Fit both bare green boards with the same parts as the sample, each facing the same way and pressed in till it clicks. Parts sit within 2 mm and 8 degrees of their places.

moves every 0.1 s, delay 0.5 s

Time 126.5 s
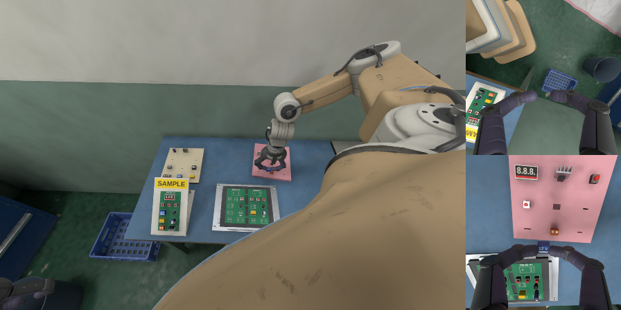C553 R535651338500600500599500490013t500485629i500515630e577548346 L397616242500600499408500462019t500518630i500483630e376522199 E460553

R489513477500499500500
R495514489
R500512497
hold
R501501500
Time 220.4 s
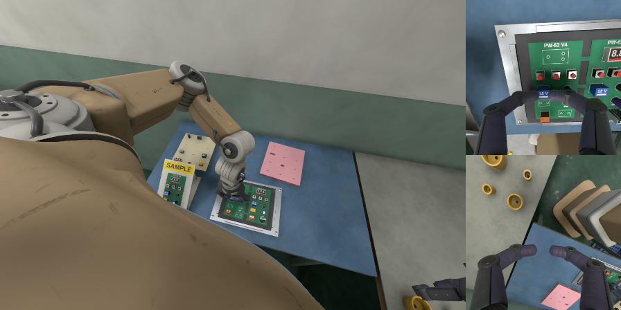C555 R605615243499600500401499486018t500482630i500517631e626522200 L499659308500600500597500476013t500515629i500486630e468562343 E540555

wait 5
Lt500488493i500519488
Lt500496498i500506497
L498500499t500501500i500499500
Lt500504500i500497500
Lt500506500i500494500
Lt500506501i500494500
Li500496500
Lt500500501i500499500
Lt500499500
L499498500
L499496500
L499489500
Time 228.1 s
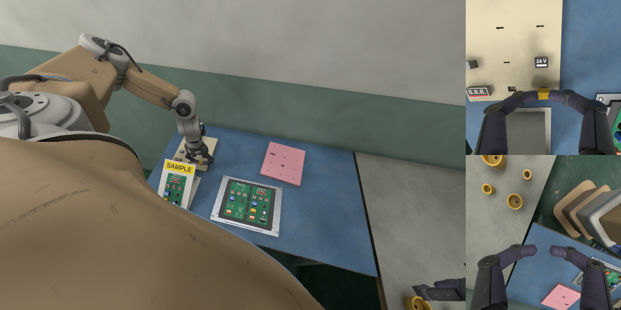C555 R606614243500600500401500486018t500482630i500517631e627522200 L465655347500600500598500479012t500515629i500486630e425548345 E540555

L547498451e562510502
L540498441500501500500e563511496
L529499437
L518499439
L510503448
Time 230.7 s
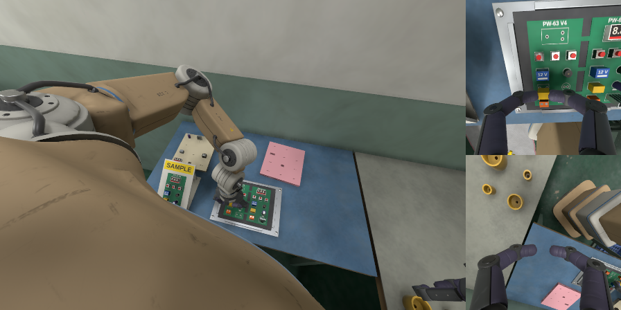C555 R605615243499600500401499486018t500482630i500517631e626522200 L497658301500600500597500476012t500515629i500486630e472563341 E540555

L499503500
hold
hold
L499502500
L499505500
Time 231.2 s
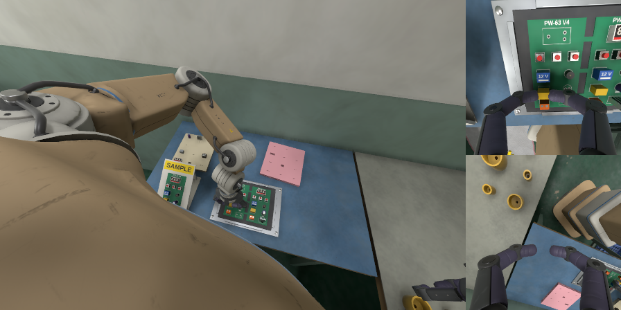C555 R605615243499600500401499486018t500482630i500517631e626522200 L497659302500600500597500477012t500515629i500486630e471564341 E540555

L499506500
L498507500
hold
hold
L499503500
L499500500
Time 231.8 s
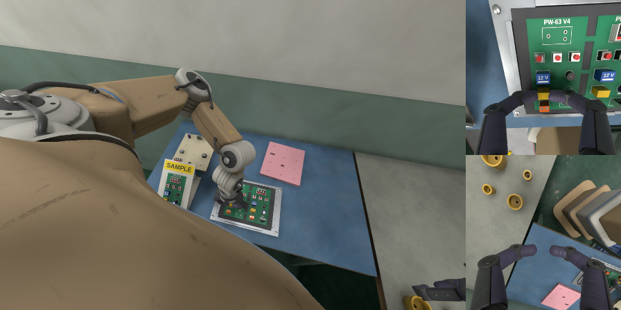C555 R605615243499600500401499486018t500482630i500517631e626522200 L497660302500600500597500477012t500515629i500486630e471565341 E540555

L499499500
hold
hold
Lt500492496i500514493
Lt500500499i500501500
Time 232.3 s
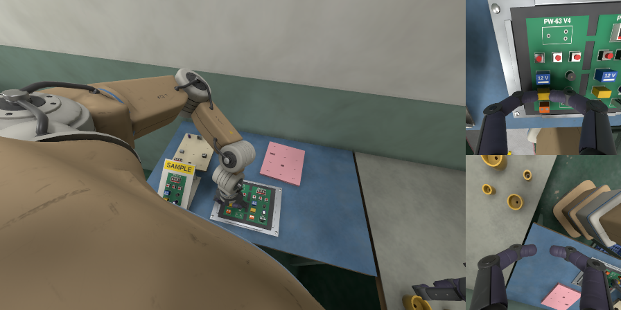C555 R606615244499600500401499486018t500482630i500517631e626522201 L497660302500600500597500477012t500516629i500486630e471565341 E540555

Lt500502500i500498500
Lt500504500i500496500
Lt500510501i500489500
Lt500516501i500483500
Lt500510501i500487501
Li500493500
Li500499500
hold
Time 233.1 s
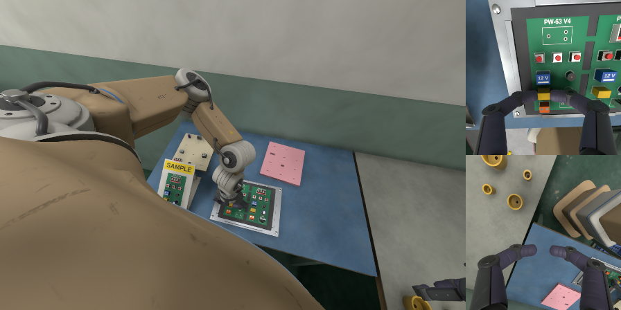C555 R605615243499600500401499486018t500482630i500517631e626522200 L497661302500600500597500477018t500519629i500484630e471565341 E540555

hold
hold
L499498499
hold
L499493500
L499484500
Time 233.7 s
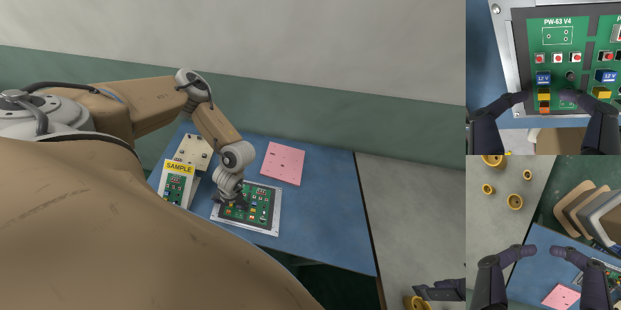C555 R605615243499600500401499486018t500482630i500517631e626522200 L497661302500600500597500477043t500530630i500470630e471565341 E540555

L498479502
L498479506
L495481518
L490485534
L484484547
L478477556500499500500e449467515
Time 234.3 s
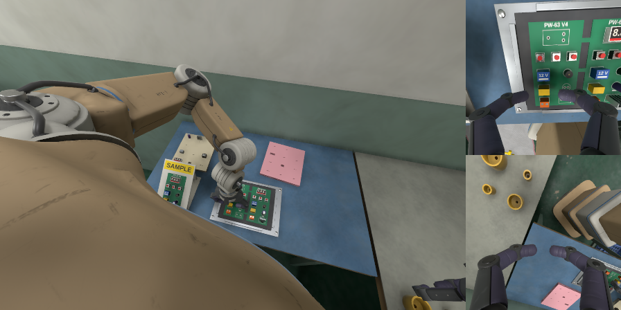C555 R605615243499600500401499486018t500482630i500517631e626522200 L497655302500600500597500477043t500530630i500470630e471562342 E540555

L470472557e442466510
L463473554
L455485549
L448500544
L443514536
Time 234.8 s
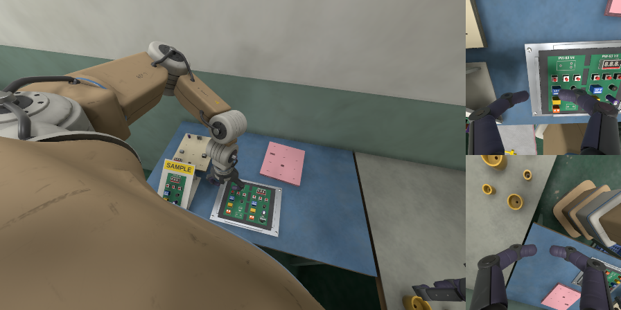C555 R605615243499600500401499486018t500482630i500517631e626522200 L491645321500600500597500478043t500530630i500470630e454549349 E540555

L439524527501499501500
L440525519
L440521512
L450514506
L466508502
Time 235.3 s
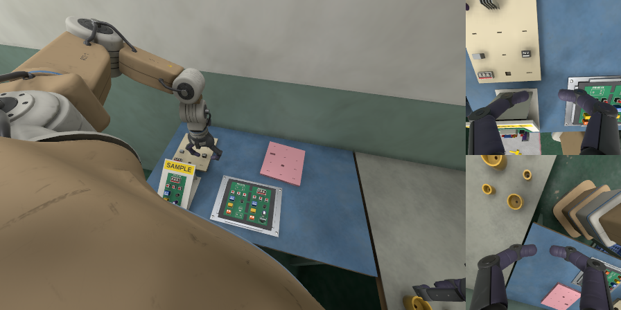C555 R606614243499600500401499486018t500482630i500517631e627522200 L466641346501600499598499478043t500530630i500470630e421542345 E540555

L481505500
L493501499
hold
hold
hold
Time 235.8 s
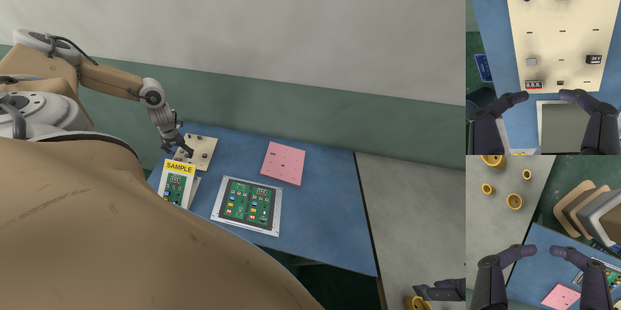C555 R606614243500600500401500486018t500482630i500517631e627522200 L439652353500600500598500479043t500530630i500470630e404544335 E540555

hold
L501498499
L502498498
hold
hold
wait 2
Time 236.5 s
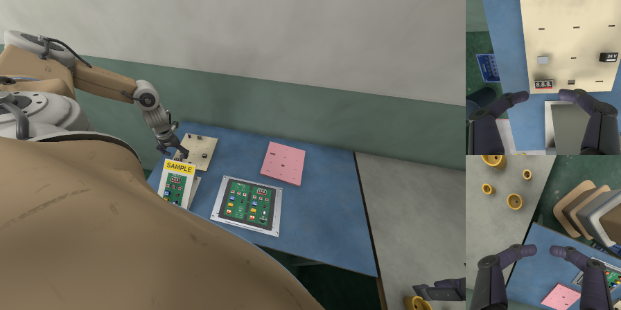C555 R606614243500600500401500486018t500482630i500517631e627522200 L437652353500600500598500479043t500530630i500470630e403544334 E540555

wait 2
L499506499
L499514500
L499516500
L499515499
L500511498
L500505498
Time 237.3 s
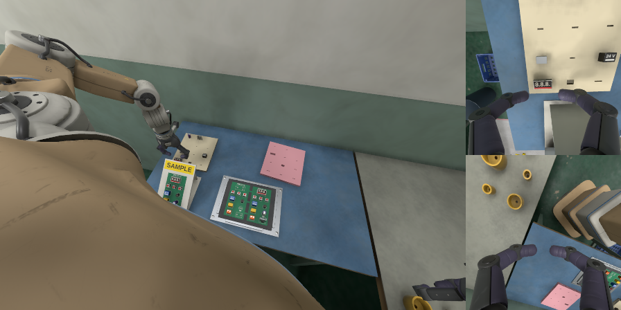C555 R606614243500600500401500486018t500482630i500517631e627522200 L438654353500600500598500479043t500530630i500470630e404544335 E540555

hold
hold
hold
Lt500494500i500505500
hold
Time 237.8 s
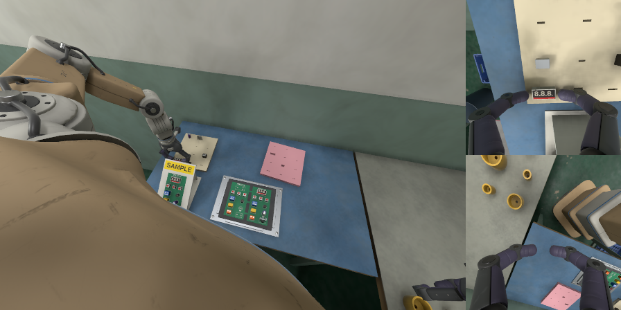C555 R606614243500600500401500486018t500482630i500517631e627522200 L437661353500600500598500479043t500530630i500470630e407547337 E540555

Li500505500
Lt500497500i500505500
L500499499t500500499i500504499
Lt500493496i500514493
Lt500486493i500523487
Lt500484492i500525486
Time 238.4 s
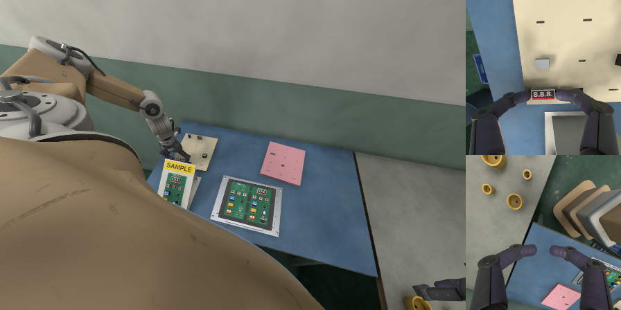C555 R606614243500600500401500486018t500482630i500517631e627522200 L437661353500600500598500479033t500525630i500475631e407547337 E540555

Lt500482492i500525487
hold
Lt500482491i500526486
hold
hold
L499488499
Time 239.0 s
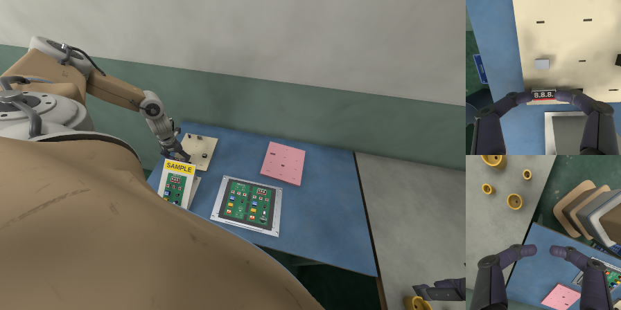C555 R606614243500600500401500486018t500482630i500517631e627522200 L437661353500600500598500479030t500524629i500478629e407547337 E540555

L500478499
L505476498
L512479496
L528487492
L545494488
L559498482499501500500
L565499477
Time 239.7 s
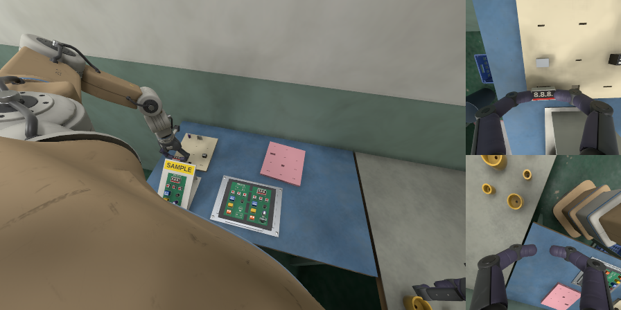C555 R606614243500600500401500486018t500482630i500517631e627522200 L438655353500600500598500479030t500524630i500477630e404544335 E540555

L567499472e562510522
L567498468500501500500
L564498465
L562498462
L556499462
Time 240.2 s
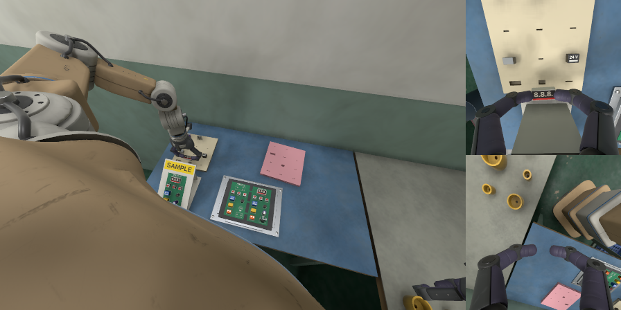C555 R606614243500600500401500486018t500482630i500517631e627522200 L459651347500600500598500478029t500524630i500477630e420547344 E540555

L550500464
L536506472
L522513481500501499500
L508515491
L501512497
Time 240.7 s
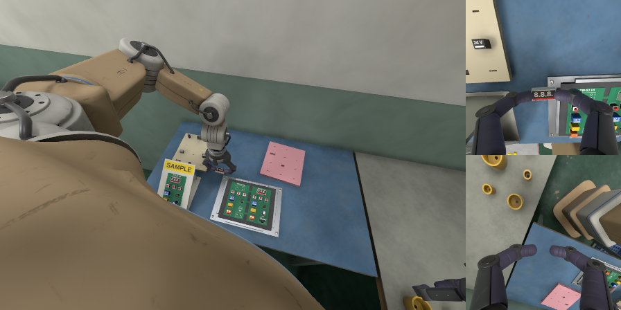C555 R605614243500600500401500486018t500482630i500517631e626522200 L493651330500600500597500477029t500524630i500477630e455554348 E540555

L498506500
L498501501500500500500
L499499500
hold
hold
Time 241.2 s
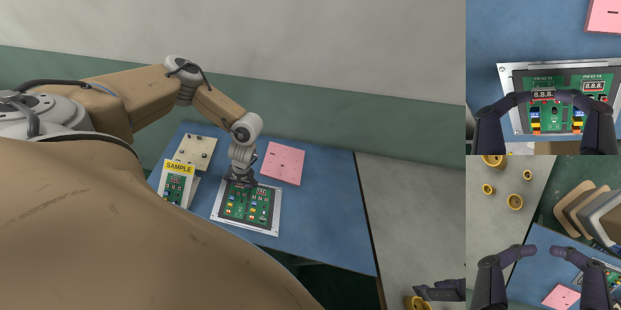C555 R605614243499600500401499486018t500482630i500517631e626522200 L507657320500600500597500476029t500524630i500477630e468560344 E540555

hold
L498499500
hold
hold
hold
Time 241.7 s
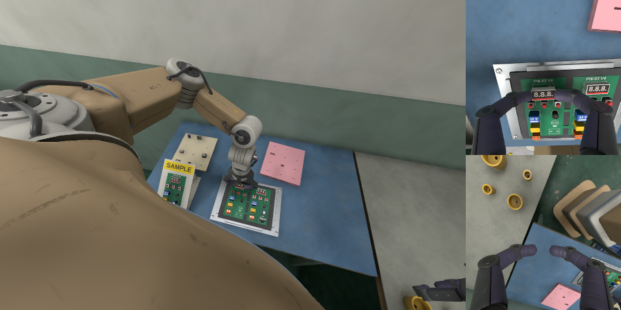C555 R605614243499600500401499486018t500482630i500517631e626522200 L507658320500600500597500476029t500524630i500477630e468560343 E540555

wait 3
L499500499499500500500
L500501499499500499500
L500501499499500499500
L499501500
L499502500
L499503499
hold
